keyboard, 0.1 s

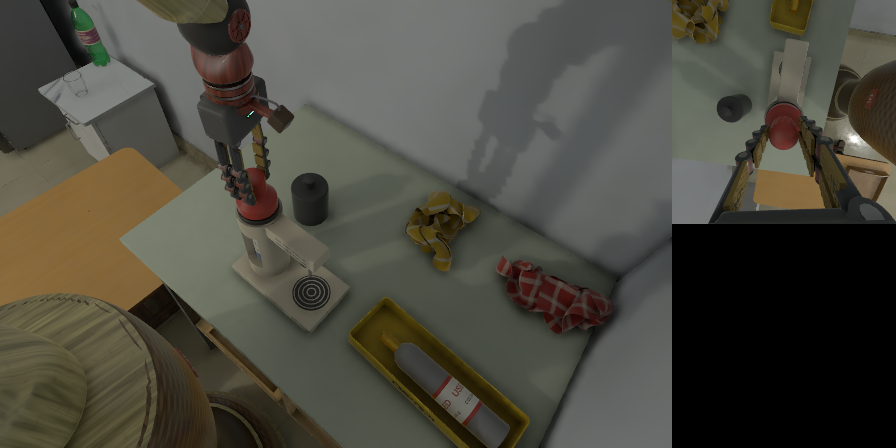R -132 518 462, 1 100 1, -48 1 -88, 47. Camera 801, 1 81 58, 100 -2 0

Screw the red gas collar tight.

> f1 e12 x40
